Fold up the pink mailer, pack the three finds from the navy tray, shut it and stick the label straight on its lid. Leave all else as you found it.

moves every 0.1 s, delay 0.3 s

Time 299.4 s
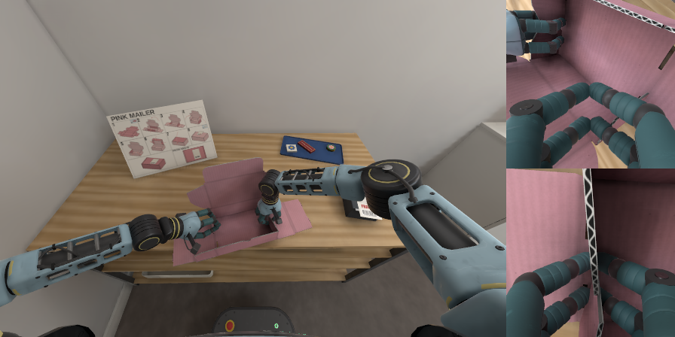C548 R520667335501600495406499467000t519497628i519509628m481506627r481493628e573571303 L471646320560567543445574461000t519505631i519492630m481493630r481507630e384578252 E500548

L501501503m500502499
Lr500497499
hold
Lm500503499
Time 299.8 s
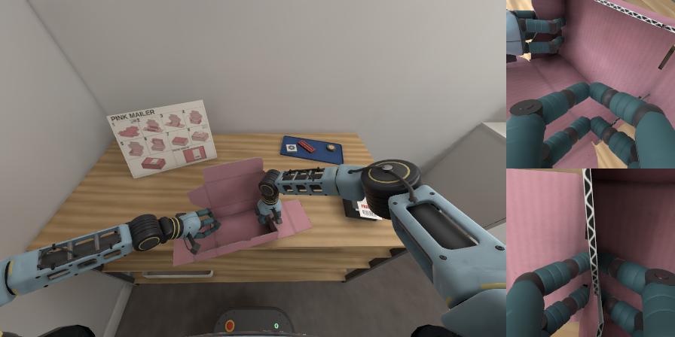C548 R520667335501600495406499467000t519497628i519509628m481506627r481493628e573571303 L471646321560567543445574461000t519505631i519492630m481493630r481507630e384578252 E500548

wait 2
L499495477495507501500
L497492453489515501500
L493493434487522503500
L489499427488527503500
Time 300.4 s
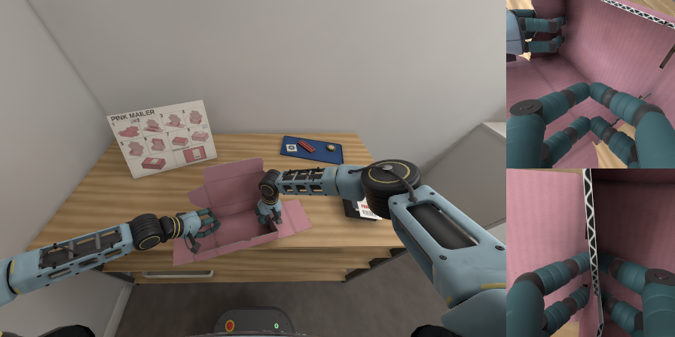C548 R520667335501600495406499467000t519497628i519509628m481506627r481493628e573570303 L471646319561568542445574461000t519505631i519492630m481493630r481507630e384577252 E500548

R502507500497500499500 L484509428492529505500r500496499
R502507500496500499500 L480520433497528506500
R502506500496500498500 L479534452503516508500
R502506500495500498500 L482543475508502509500
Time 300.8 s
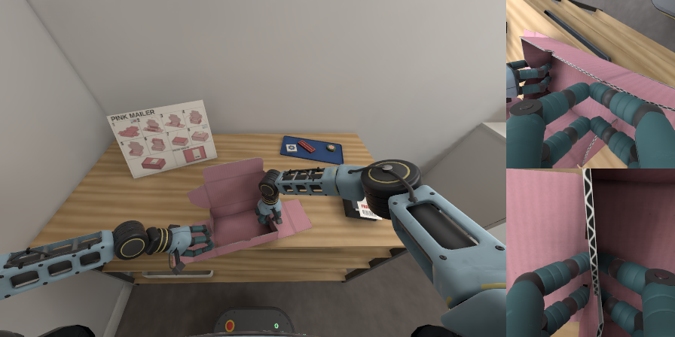C548 R520667335501600495406499467000t519497628i519509628m481506627r481493628e573571303 L468645297565574517432567469000t519505631i519492630m481493630r481506630e380566248 E500548

L487538506
R502507501495500498500 L493527530
L500514547502498501500
R502507501495501498500 L506507554
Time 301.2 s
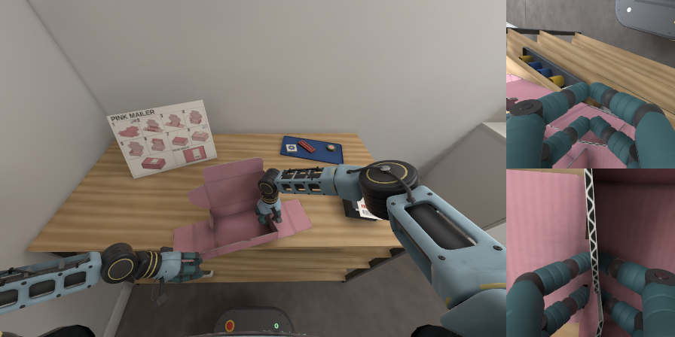C548 R520667335502600491406499467000t519497628i519509628m481506627r481493628e572571303 L461658287560579515424562479000t519505631i519492630m481493630r481506631e379566245 E500548

L513503557
L519501556500500501500
R503507499497500499500 L529500549500503500500
L536499538500506500500
